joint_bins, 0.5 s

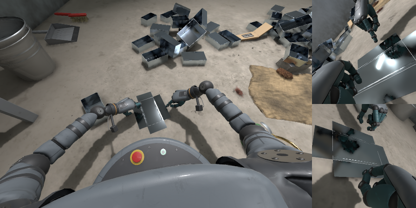R joints 20 40 -28 82 75 -64 -61, 426 -193 34, 0 0 -100, 39 92 0, 0, tips 33 78 95, 28 107 124, 5 40 64, -10 37 58, -22 37 54. L joints 29 39 -58 83 92 -30 -62, 440 60 31, 19 -25 -95, -36 88 -30, 26, tips 16 -18 107, 16 -75 107, 6 -44 74, -10 -40 66, -22 -39 60. Torso joints 19. Head -10 60. Camera 118 -12 643, 49 -9 -87, -17 -98 0

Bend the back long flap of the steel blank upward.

127 121 125 119 124 135 124 0 128 128 128 128 128 128 128 128 128 128 128 128 128 128 128 125 120 129 117 132 129 117 71 128 128 128 128 128 128 128 128 128 128 128 128 128 128 128 128 128 128
